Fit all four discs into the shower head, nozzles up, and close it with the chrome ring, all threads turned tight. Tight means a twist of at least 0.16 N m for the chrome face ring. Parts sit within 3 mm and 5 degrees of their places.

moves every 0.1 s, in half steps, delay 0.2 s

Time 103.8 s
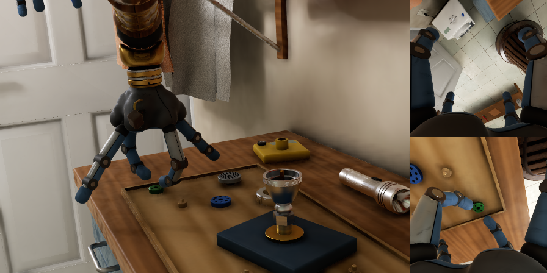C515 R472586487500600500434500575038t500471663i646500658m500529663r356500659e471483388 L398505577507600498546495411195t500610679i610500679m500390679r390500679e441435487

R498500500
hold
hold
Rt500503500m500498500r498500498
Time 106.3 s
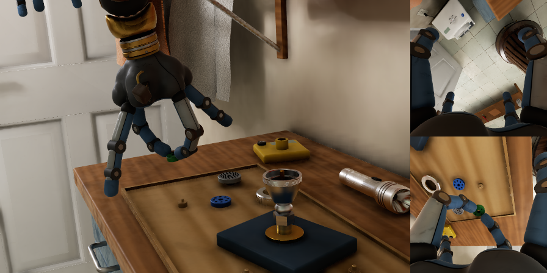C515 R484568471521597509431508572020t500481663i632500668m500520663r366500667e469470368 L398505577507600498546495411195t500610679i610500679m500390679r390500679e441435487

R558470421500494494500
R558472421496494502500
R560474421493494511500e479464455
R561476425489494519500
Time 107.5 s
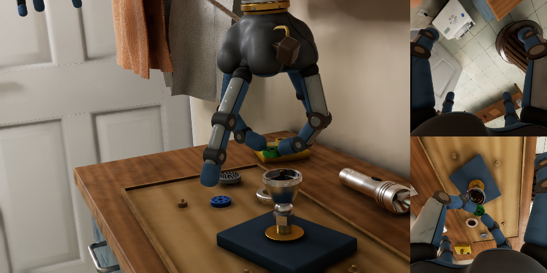C515 R520555425500600501422500563020t500481663i632500668m500520663r366500667e460456343 L399504577507600498546495411195t500610679i610500679m500390679r390500679e441435487

hold
hold
R496498502500500498500
hold
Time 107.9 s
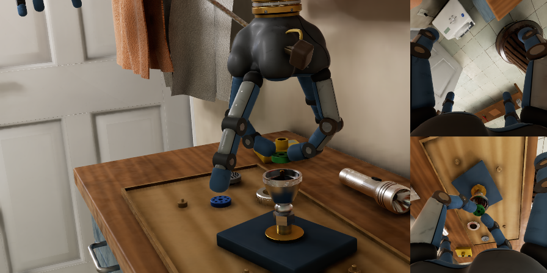C515 R522556422500600500422500563020t500481663i632500668m500520663r366500667e460457343 L398504577507600498546495411195t500610679i610500679m500390679r390500679e441435487

R496502502
R496510502
R496518502
R496522502
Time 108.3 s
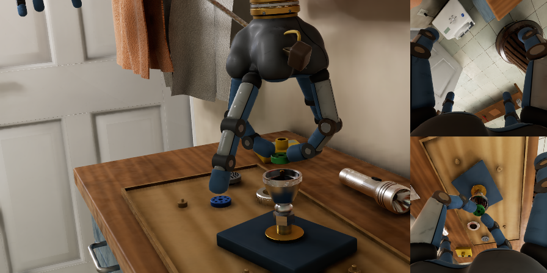C515 R521557423500600500422500563020t500481663i632500668m500520663r366500667e460457342 L398504577507600498546495411195t500610679i610500679m500390679r390500679e441435487

R496520502e505514508
R498514502e505506510
R498510502
hold
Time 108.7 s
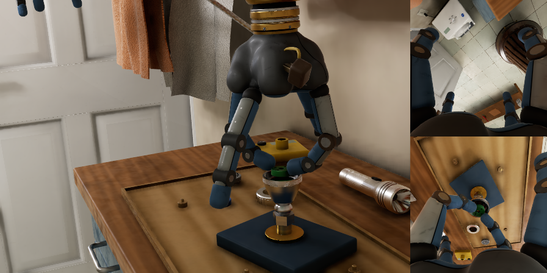C515 R521562423500600500422500563020t500481664i632500668m500520663r366500667e461460343 L399504577507600498546495411195t500610679i610500679m500390679r390500679e441435487

hold
hold
Rt500503498m500497498r497500498
Rt500501499m500499499r499500499
Rt500499500m500501500r501500500
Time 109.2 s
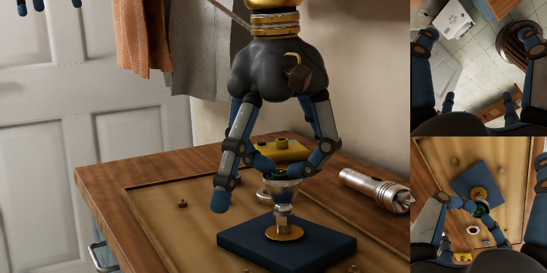C515 R521563423500600500422500563020t500480664i632500668m500520663r366500667e461460343 L398504577507600498546495411195t500610679i610500679m500390679r390500679e441435487

Rt500498500r501500501
Rt500497500m500503500r502500502
Rt500497500m500504500r503500502
Rt500493500i503500498m500507500r498500499
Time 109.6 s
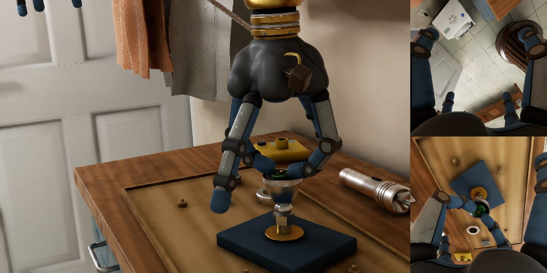C515 R521563423500600500422500563021t500480663i632500668m500520663r366500667e461460343 L398504577507600498546495411195t500610679i610500679m500390679r390500679e441435487

Rt500487500i508500495m500510500r493500495
Rt500486500i510500493m500509500r489500492
Rt500492500i509500493r494500495
R496496500t500498500i506500495r494500495
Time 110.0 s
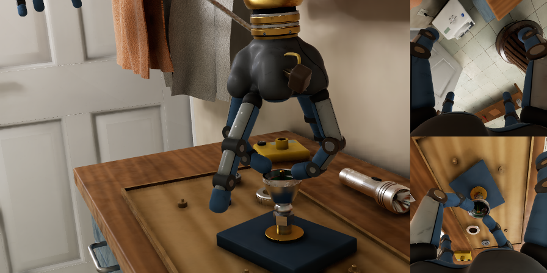C515 R521563423500600500422500563036t500472663i635500666m500527663r367500668e461460343 L398504577507600498546495411195t500610679i610500679m500390679r390500679e441435487

Rt500503500
R496494502i502500498r495500496
R495482508502500498500r495500495
R489472519502500496500t500501500i501500499
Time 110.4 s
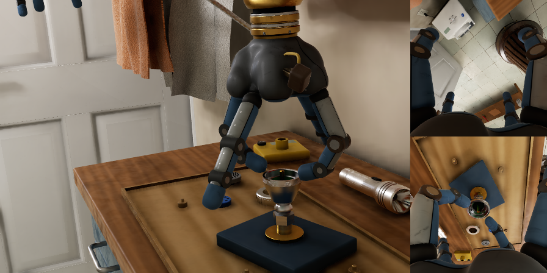C515 R521563423500600500422500563049t500465663i644500659m500533663r359500662e461460343 L399504577507600498546495411195t500610679i610500679m500390679r390500679e441435487

R480474534505498488500r496500496
R472486550506496477500r497500497
R466498559508494471500r497500497e498492496
R463508565510494469500e502496506
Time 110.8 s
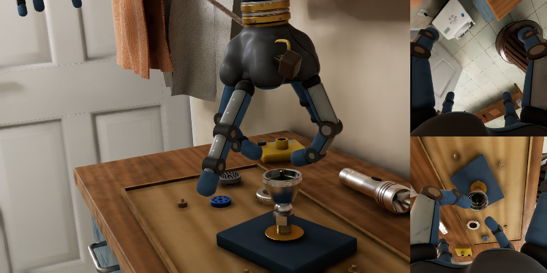C515 R520558427505600502422503563047t500467663i645500658m500533663r358500661e460458342 L399504577507600498546495411195t500610679i610500679m500390679r390500679e441435487

R459516573510492471500r497500497e509512517
R456524579506490477500r497500497e519524537
R458530581500490494500r494500495e529526560
R462534581493490511500e534530582
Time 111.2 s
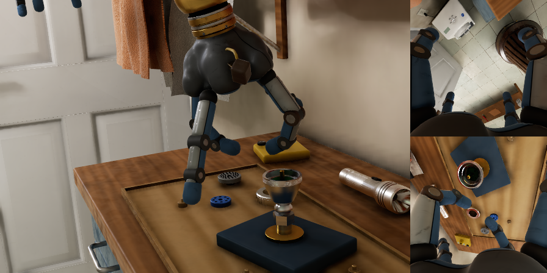C515 R513560441527596509421516559046t500467663i646500658m500533663r360500663e460457343 L398504577507600498546495411195t500610679i610500679m500390679r390500679e441435487

R469534570490492523500r495500496e533526588
R474534560488494531500r497500497
R477536548490494531500
R481538540492496527500
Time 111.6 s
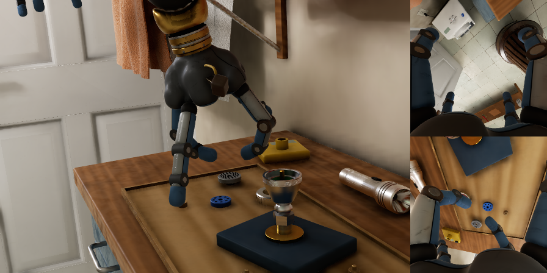C515 R505567458521597507417514553046t500467663i646500658m500533663r355500659e467462358 L399505577507600498546495411195t500610679i610500679m500390679r390500679e441435487

R488536525493498517500
R491528515497500508500
R494516504
R498504500
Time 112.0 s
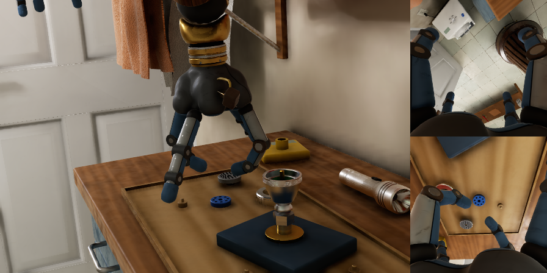C515 R501576466502600500413501550046t500467663i646500658m500533663r354500657e470470372 L399505577507600498546495411195t500610679i610500679m500390679r390500679e441435487

hold
hold
R500512500
R500526500e501514510
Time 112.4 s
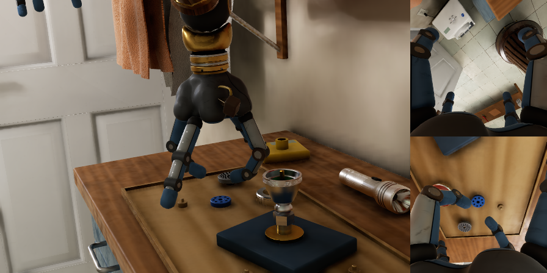C515 R500578467501600500414500550046t500467663i646500658m500533663r354500657e470472374 L398504577507600498546495411195t500610679i610500679m500390679r390500679e441435487

R500534498
R500534498500500500500
R498530500
R498522500
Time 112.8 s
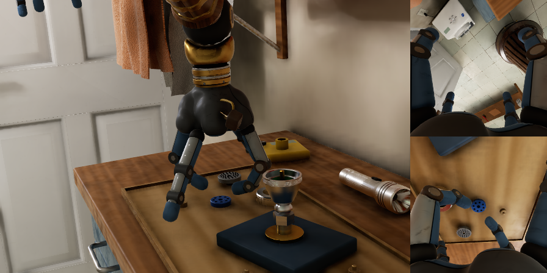C515 R501584467500600500414500550046t500467663i646500658m500533663r354500657e470474375 L398505577507600498546495411195t500610679i610500679m500390679r390500679e441435487

hold
hold
R498498500
hold
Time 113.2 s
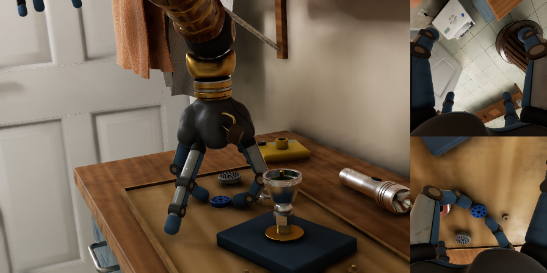C515 R501588467500600500414500550046t500467663i646500658m500533663r354500657e470478375 L398505577507600498546495411195t500610679i610500679m500390679r390500679e441435487

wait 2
Rt500504500m500495500
hold
Rm500495500
Rt500505500m500495500
Rt500506500m500495500
Rt500506500m500495500
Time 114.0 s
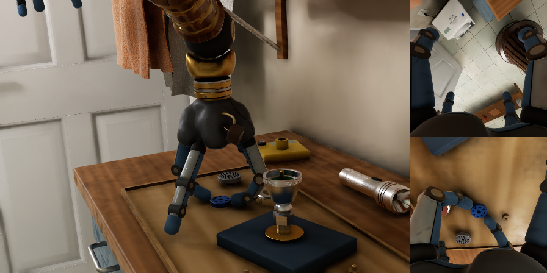C515 R501589467500600500414500550038t500471663i646500658m500529663r354500657e470478375 L398505577507600498546495411195t500610679i610500679m500390679r390500679e441435487

Rt500505500m500495500
Rt500501498i499500501m500498498r501500501
Rt500501498i495500505m500497497r506500505
Ri493500506r507500506
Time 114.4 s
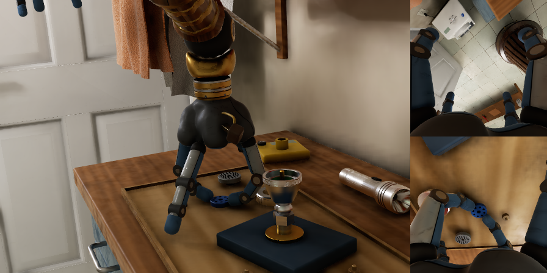C515 R501588467500600500414500550029t500476664i646500658m500525664r354500657e470477375 L398505577507600498546495411195t500610679i610500679m500390679r390500679e441435487

R498494498t500503499i492500506m499496499r508500506
R498484498i496500503r508500506
R500468496502500498500i495500504r507500505
R499454492503498492500i495500504e501466484
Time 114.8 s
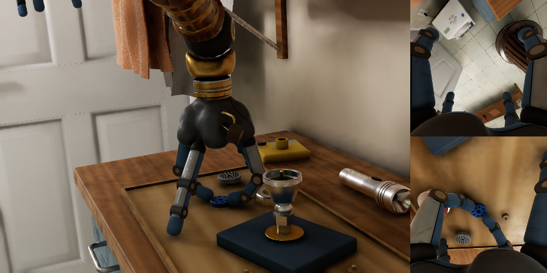C515 R501588467500600500414500550028t500476663i639500664m500524663r361500663e470477375 L398505577507600498546495411195t500610679i610500679m500390679r390500679e441435487

R505446482505496484500
R508440471508494475500i499500501m500496497
R513438459510492471500
R518442449510490469500
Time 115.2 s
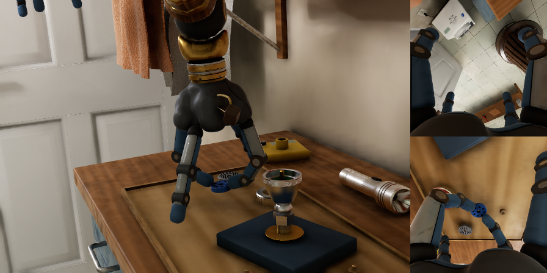C515 R502579465507600502413505549028t500477663i633500668m500524664r367500668e470470370 L398505577507600498546495411195t500610679i610500679m500390679r390500679e441435487

R523446438506490473500i502500498r501500501e474454424
R531448428503488484500e473456432
R534452423496488498500e474458442
R534460423491488513500i497500502e479464461
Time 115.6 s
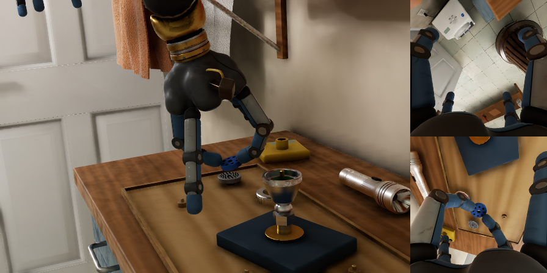C515 R507567454528595510413521544028t500477663i634500667m500524663r368500668e465460353 L398504577507600498546495411195t500610679i610500679m500390679r390500679e441435487

R537466429488490525500e489476483
R535472435486492531500e500490504
R530482442488496531500e507502514
R526486448492498525500
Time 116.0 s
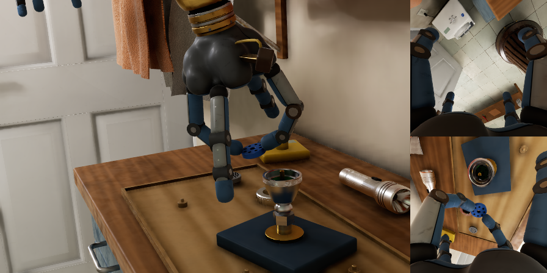C515 R515558437521598507408517535028t500477663i633500668m500524663r368500669e460451343 L398504577507600498546495411195t500610679i610500679m500390679r390500679e441435487

R521494456493498519500
R514504467
R507508481496500502500
hold
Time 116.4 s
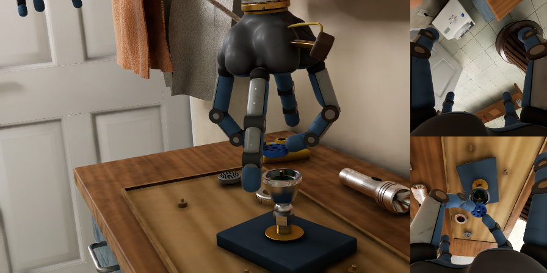C515 R520555425501600502405501531028t500477663i632500668m500524663r368500669e460452344 L399505577507600498546495411195t500610679i610500679m500390679r390500679e441435487

hold
hold
hold
hold
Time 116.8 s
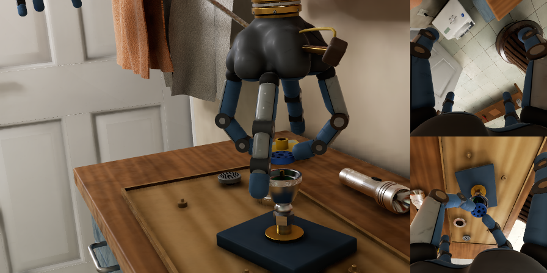C515 R522556422500600500405500531028t500477663i632500668m500524663r368500669e461453344 L398504577507600498546495411195t500610679i610500679m500390679r390500679e441435487

R496498504
hold
hold
hold
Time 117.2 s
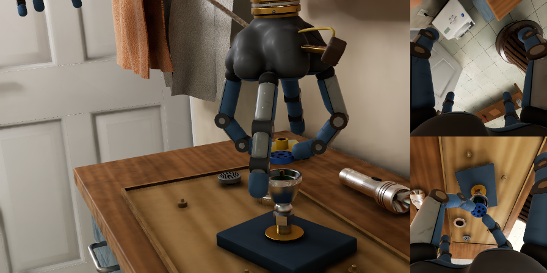C515 R522557423500600500405500531028t500477663i632500668m500524663r368500669e461453344 L398504577507600498546495411195t500610679i610500679m500390679r390500679e441435487

R496506500
R496514500
R498520502e505514508
R498520502e507514512
R498516502e507514512
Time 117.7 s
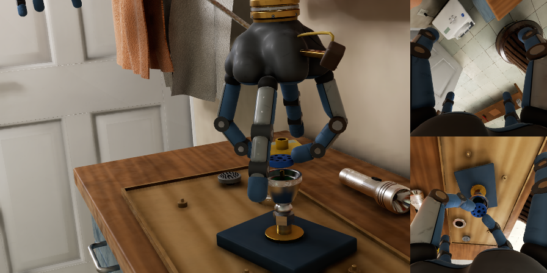C515 R521558423500600500405500531028t500477663i632500668m500524663r368500669e461454344 L398504577507600498546495411195t500610679i610500679m500390679r390500679e441435487

R496512500e505512508
hold
hold
R498498502
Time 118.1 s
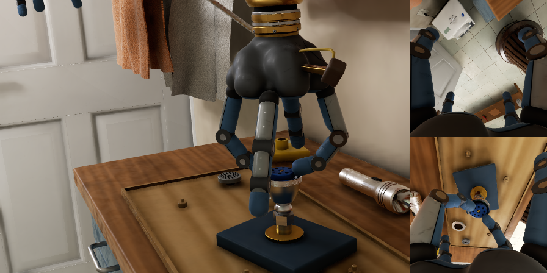C515 R521562423500600500405500531027t500477663i632500668m500524663r368500669e461456345 L399504577507600498546495411195t500610679i610500679m500390679r390500679e441435487

hold
Rt500501499m500497499
Rm500499500
Rt500499500m500501500
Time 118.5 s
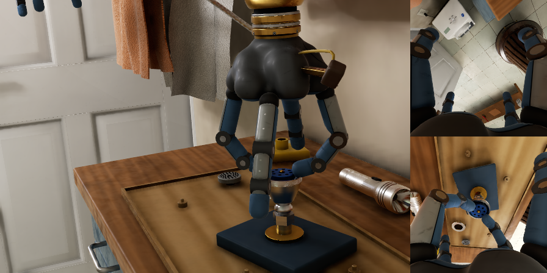C515 R521563423500600500405500531027t500477663i632500668m500524663r368500669e461456345 L398504577507600498546495411195t500610679i610500679m500390679r390500679e441435487

Rt500498500m500502500
Rt500497500m500503500
Rt500495500i503500498m500505500r497500498
Rt500492500i507500495m500508500r492500494
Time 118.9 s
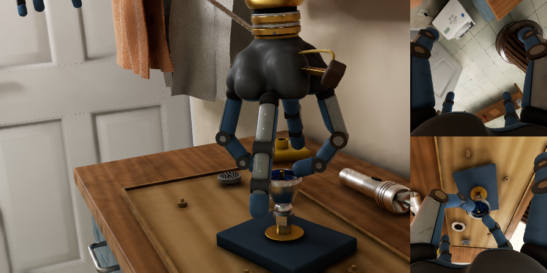C515 R521563423500600500405500531029t500476663i632500668m500524663r368500669e461456345 L399504577507600498546495411195t500610679i610500679m500390679r390500679e441435487

Rt500491503i510500492m500510503r490500492
Ri509500493r491500493
Ri507500494r493500495
hold
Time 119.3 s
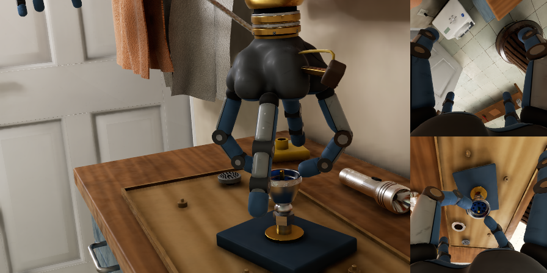C515 R521563423500600500405500531045t500467664i638500664m500532664r362500664e461456345 L398504577507600498546495411195t500610679i610500679m500390679r390500679e441435487

R496496500i502500498r498500498
R496494502
R495482510
R492472523502500498500r497500497
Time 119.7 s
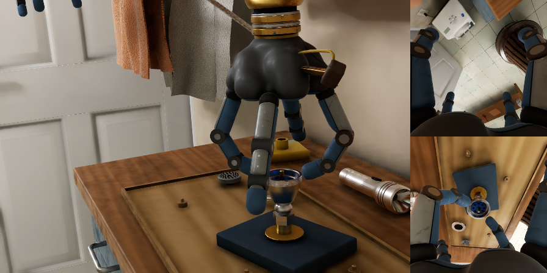C515 R521563423500600500405500531052t500464666i645500658m500536666r356500659e461456345 L398504577507600498546495411195t500610679i610500679m500390679r390500679e441435487

R487474543503498492500
R481484564507496483500r496500496e505490514
R476494578510494475500e505486516
R474500584512492469500
